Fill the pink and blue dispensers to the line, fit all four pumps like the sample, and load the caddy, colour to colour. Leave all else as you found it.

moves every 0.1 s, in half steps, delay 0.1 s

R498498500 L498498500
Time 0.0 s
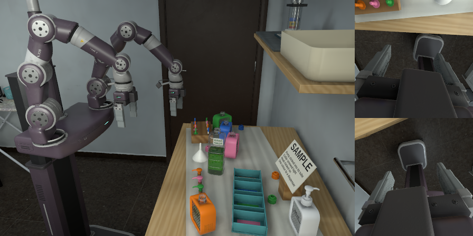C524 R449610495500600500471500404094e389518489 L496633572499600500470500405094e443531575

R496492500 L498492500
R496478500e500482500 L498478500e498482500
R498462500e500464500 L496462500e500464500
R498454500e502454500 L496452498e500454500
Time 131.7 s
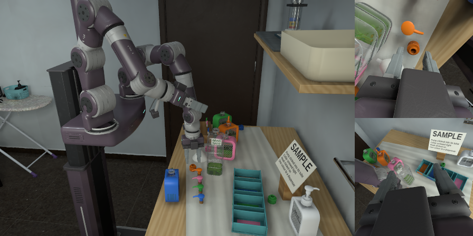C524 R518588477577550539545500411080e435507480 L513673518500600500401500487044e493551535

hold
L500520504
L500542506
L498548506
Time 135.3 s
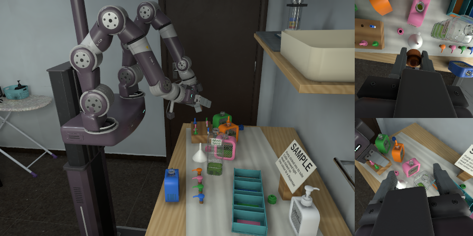C524 R525602520568551553569480430080e449514487 L525622554530595490496491400031e469511571

R532526599502502500500 L585474568482404516500e546518519
R534532597504506502500 L589488564482404518500e570530520
R534540593506508502500 L589500560480404518500e580540522
R534552585506512502500 L589518556482404520500e590552522
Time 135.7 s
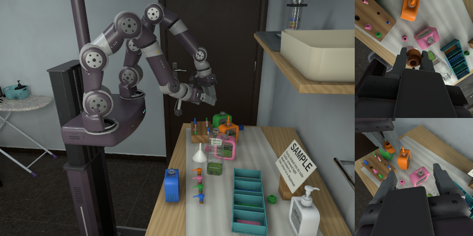C524 R532608540568550553569481430080e458520498 L542617567523597496559483421031e477514576

R532560577506514504500 L585532552484406520500
R530568569508514504500 L571550546490412518500
R527576561510514504500 L557562535496418516500
R525586553510516504500 L539570525500428514500
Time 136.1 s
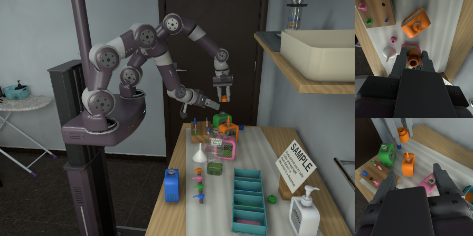C524 R540621557571550549562486423080e468531511 L560623578510599496597490477031e496527580

R525588545510516504500 L524572515502438512500
R523588539508516504500 L508568506504456508500
R521588534508516504500 L500558502504470506500
R517580530508514504500 L498532500
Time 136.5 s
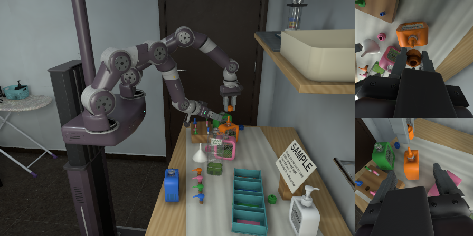C524 R546639567575550544554493416080e476549523 L566638582501600499598499521031e507541581

R515572526506512504500 L498510500500494500500
R512560522506508502500 L498498498
R510550518504506502500
R506528510504504500500
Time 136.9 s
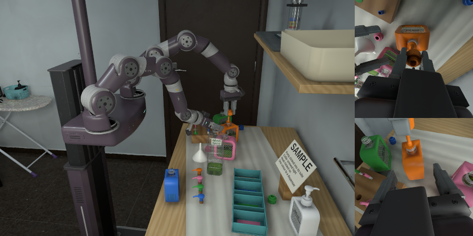C524 R550655574577550540547498412080e480565531 L566643582500600500596500528031e509544581

R500508502502502500500
R498498498
hold
hold
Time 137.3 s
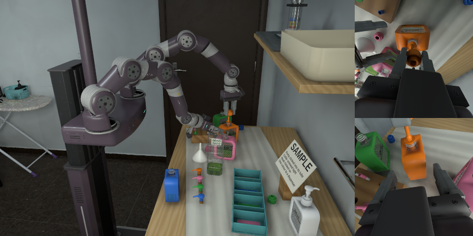C524 R551659575577550539545500411080e480569532 L566643582500600500596500528031e509544581

hold
R498496496
L496496496
R498496496
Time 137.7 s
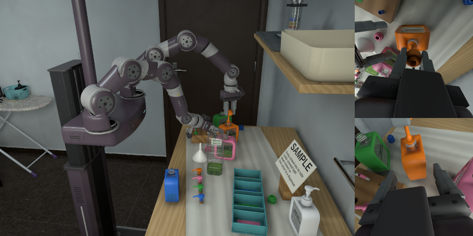C524 R551659575577550539545500411080e480569532 L566643582500600500596500528031e509544581

hold
hold
hold
R518506508500504500500
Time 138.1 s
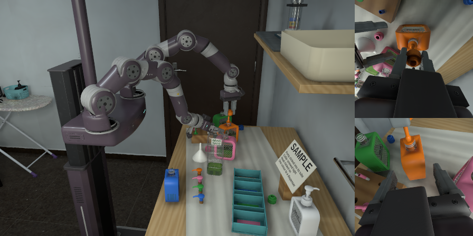C524 R551659575577550539545500411080e480569532 L566643582500600500596500527031e509544581

R538516519500506500500
R546524523
R544526521
R538522517
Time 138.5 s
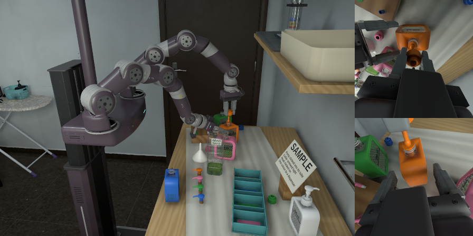C524 R558662578578550537543500410080e482575533 L566643582500600500596500527031e509544581

R530518515
R522512510
R514508506
R508504504
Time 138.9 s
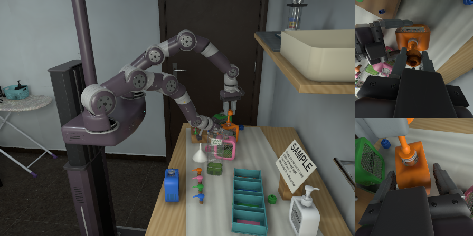C524 R565667581578550537543500410080e484583533 L566643582500600500596500527031e509544581

R506502502
hold
hold
hold
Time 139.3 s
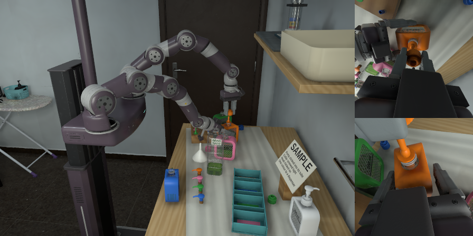C524 R567668582578550537543500410080e485586533 L566643582500600500596500528031e509544581

R496498498500500500460
R498498498500500500460
R498498498500500500460
R498498498500500500490
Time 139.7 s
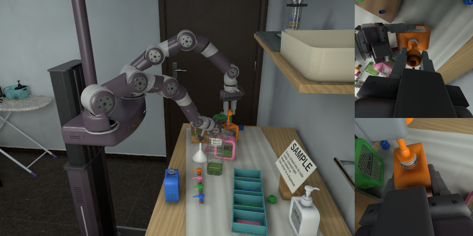C524 R567668582578550537543500410058e485586533 L566643582500600500596500528031e509544581

R498498498500500500490
R498498498500500500490
hold
hold
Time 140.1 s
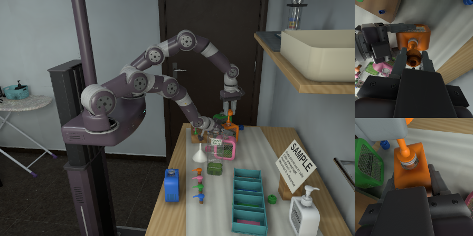C524 R567668582578550537543500410058e485586533 L566643582500600500596500528031e509544581

hold
hold
hold
hold
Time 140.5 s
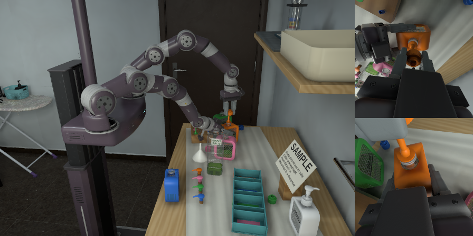C524 R567668582578550537543500410058e485586533 L566643582500600500596500528031e509544581

hold
hold
L494504500
L492510500
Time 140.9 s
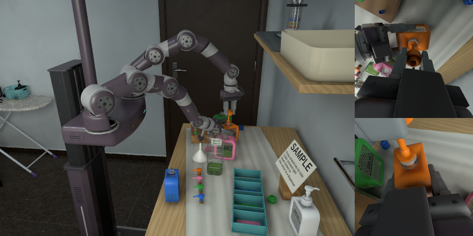C524 R567668582578550537543500410058e485586533 L566643582500600500596500528031e509544581

L492520500
L494528498
L498532498
L498530498
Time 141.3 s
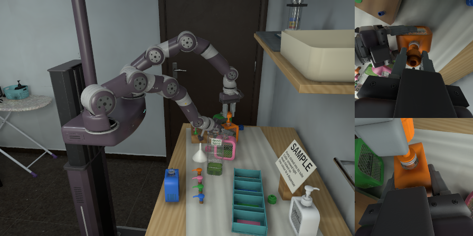C524 R567668582578550537543500410058e485586533 L565647582500600500596500528031e510545581

L498526498
L498522498500494498500
L498514498500454500500
L496508498500412500500
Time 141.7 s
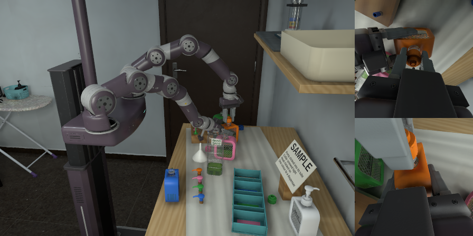C524 R567668582578550537543500410058e485586533 L565653582500600500596500529031e512549581

L496504498500390500500
L496502498500394500500
L498500498500430500500
hold
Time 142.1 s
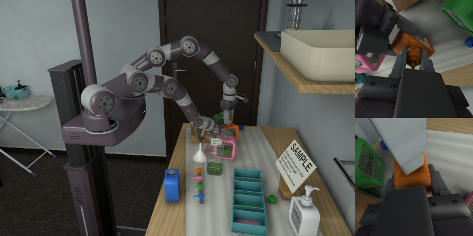C524 R567668582578550537543500410058e485586533 L565655582500600500555500584031e512551581

hold
hold
L498500500
L498504500500506498500
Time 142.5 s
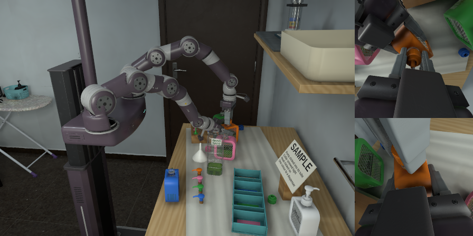C524 R567668582578550537543500410058e485586533 L565655582500600500545500590031e512551581

L498504498500546498500
R496500496 L498500498500590500500
L498498500502614500500
L498498500500618500500
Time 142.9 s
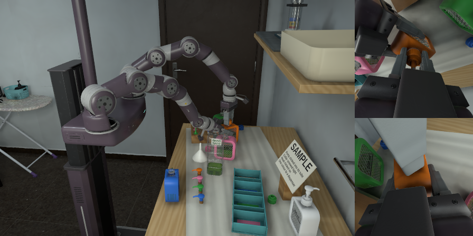C524 R567668582578550537543500410058e485586533 L565656582500600500571500571031e513551581

L498498500500618500500
L498498500500620500500
L496498498502618500500
L496498498502618500500
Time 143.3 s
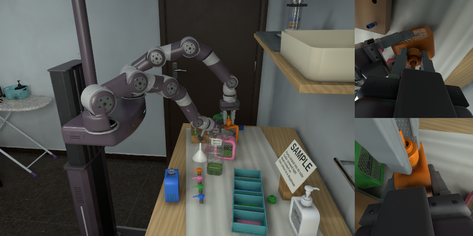C524 R566668582578550537543500410058e485586533 L565656582500600500600500494031e513552581

R498498498 L496498498500618500500
R498498498500500500500 L496500500500618500500
L496500500502620500500
L496500498502618500500
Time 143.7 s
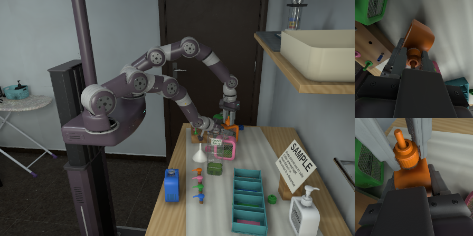C524 R566668582578550537543499410058e485586534 L565656582500600500561499420031e513552581

L496500498502618500500
L494500500502620500500
L494500500502620500500
L494500500502618500500
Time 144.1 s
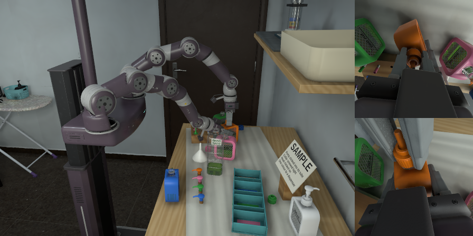C524 R566668582578550537543499410058e485586534 L565656581501600500479500402031e513552581

L494500500502618502500
L494500502502618500500
L494500502502616500500
L494500502502618500500
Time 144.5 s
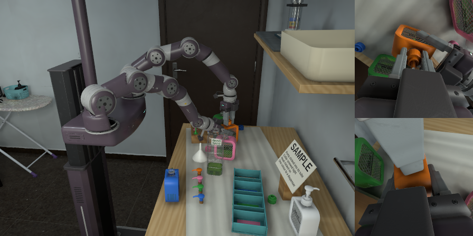C524 R566668582578550537543499410058e485586534 L565656581500600500413500451031e513552581

L496500502502620500500
L496500502502618500500
L496500502502616500500
L496500502502618500500
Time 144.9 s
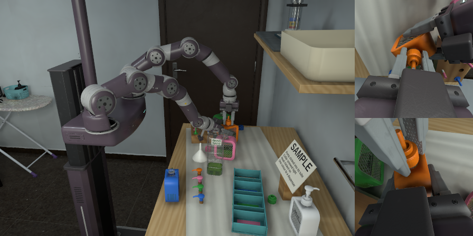C524 R566668582578550537543499410058e485586534 L565657581500600500406500534031e512552581

L498500502502620500500
L498500502502610500500
L498498502500570500500
L498498502500528500519
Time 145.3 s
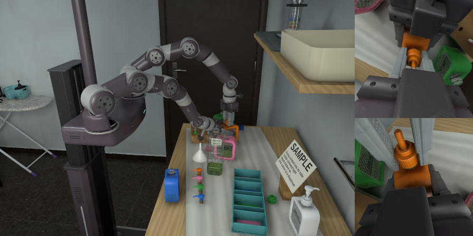C524 R566668582578550537543500410058e485586533 L565657581500600500462500593031e512552581

hold
hold
hold
hold
